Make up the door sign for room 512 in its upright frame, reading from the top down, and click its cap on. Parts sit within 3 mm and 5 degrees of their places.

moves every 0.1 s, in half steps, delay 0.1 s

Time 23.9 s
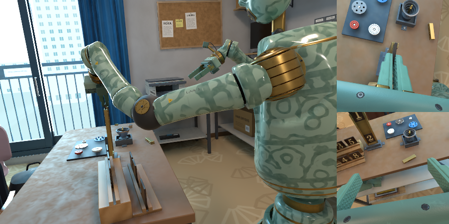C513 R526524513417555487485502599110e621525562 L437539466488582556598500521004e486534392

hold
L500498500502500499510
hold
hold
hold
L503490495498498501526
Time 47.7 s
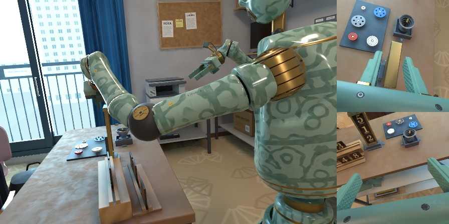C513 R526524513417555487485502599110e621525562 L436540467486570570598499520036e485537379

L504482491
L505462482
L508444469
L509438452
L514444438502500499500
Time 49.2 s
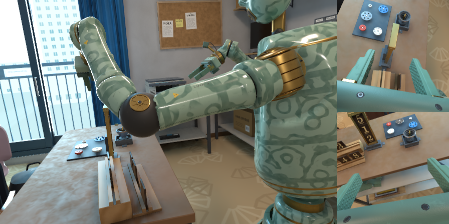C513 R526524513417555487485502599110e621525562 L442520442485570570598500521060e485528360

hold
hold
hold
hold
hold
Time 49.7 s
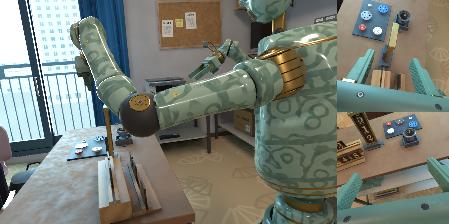C513 R526524513417555487485502599110e621525562 L442520442485570570598500521060e485528360

hold
hold
hold
hold
hold
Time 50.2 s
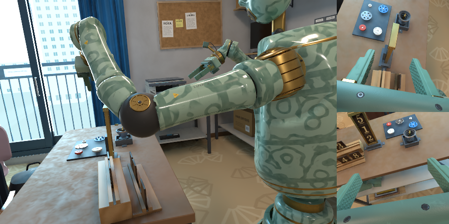C513 R526524513417555487485502599110e621525562 L442520442485570570598500521060e485528360

done
